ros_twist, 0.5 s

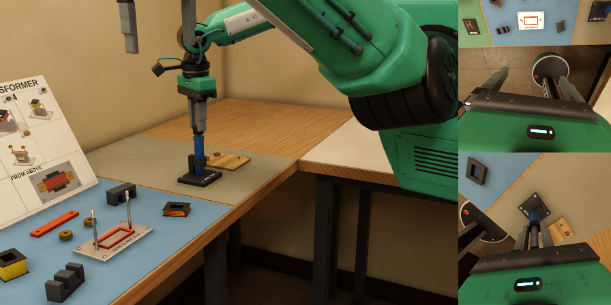R 662 32 143, -1 0 -100, 96 -29 0, 25. L 437 331 383, 0 0 -100, 0 -100 0, 110. Base. Camera -176 873 466, 63 -71 -32, -76 -65 -2

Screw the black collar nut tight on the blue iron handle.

right_twist: {linear: {x: -0.001, y: -0.001, z: -0.001}, angular: {x: 0.00, y: -0.01, z: 0.14}}
right_gripper: {position: 0.040}
left_twist: {linear: {x: 0.000, y: 0.000, z: 0.000}, angular: {x: 0.00, y: 0.00, z: 0.00}}
left_gripper: {position: 0.110}
cmd_vel: {linear: {x: 0.000, y: 0.000}, angular: {z: 0.000}}
